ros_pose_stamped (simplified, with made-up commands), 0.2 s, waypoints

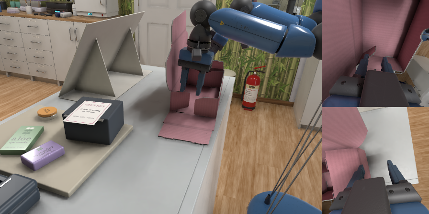R 523 -43 109, 45 -2 -89, 0 -100 2, 68. L 525 198 80, 8 1 -100, -100 2 -8, 40. Base. Camera 377 936 381, 28 -85 -44, -94 -33 3
right_pose: {position: {x: 0.5226, y: -0.0435, z: 0.1087}, orientation: {x: 0.973, y: 0.001, z: 0.232, w: 0.010}}
right_gripper: {position: 0.0680}
left_pose: {position: {x: 0.5253, y: 0.1978, z: 0.0803}, orientation: {x: -0.700, y: 0.713, z: -0.023, w: 0.033}}
left_gripper: {position: 0.0397}
base: {forward: 0.0000, left: 0.0000, turn_left: 0.000}

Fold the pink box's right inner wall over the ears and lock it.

right_pose: {position: {x: 0.5264, y: -0.0310, z: 0.1019}, orientation: {x: 0.973, y: 0.000, z: 0.232, w: 0.001}}
right_gripper: {position: 0.0702}
left_pose: {position: {x: 0.5205, y: 0.1976, z: 0.0666}, orientation: {x: -0.697, y: 0.717, z: -0.016, w: 0.015}}
left_gripper: {position: 0.0388}
base: {forward: 0.0000, left: 0.0003, turn_left: 0.001}
